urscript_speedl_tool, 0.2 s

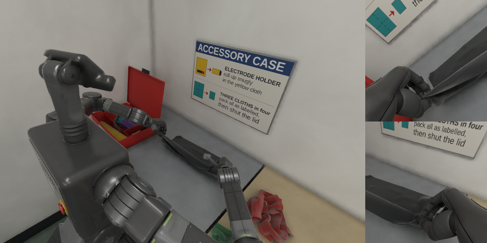R 186 649 579, -28 87 40, 60 -16 78, 1, tips 16 43 122, 22 58 125, 4 59 125, -13 54 122, -27 56 109. L -91 648 824, 12 99 11, -70 16 -69, 0, tips 16 -43 122, 22 -56 125, 4 -56 124, -13 -52 122, -28 -54 109. Base. Camera 1559, 3 55 83, 100 -5 0

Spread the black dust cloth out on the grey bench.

speedl(in_tool([-0.012, -0.097, 0.033, 0.11, -0.01, 0.05]), a=5) # right
rq_move(255) # right
set_thumb([0.000, 0.000, 0.000]) # right
set_index([0.000, 0.000, 0.000]) # right
set_middle([0.000, 0.000, 0.000]) # right
set_ring([0.000, 0.000, 0.000]) # right
set_little([0.000, 0.000, 0.000]) # right
speedl(in_tool([0.006, 0.096, 0.037, -0.06, -0.03, 0.00]), a=5) # left
rq_move(255) # left
set_thumb([0.000, 0.000, 0.000]) # left
set_index([0.000, 0.000, 0.000]) # left
set_middle([0.000, 0.000, 0.000]) # left
set_ring([0.000, 0.000, 0.000]) # left
set_little([0.000, 0.000, 0.000]) # left
set_base([0.000, 0.000, 0.00])
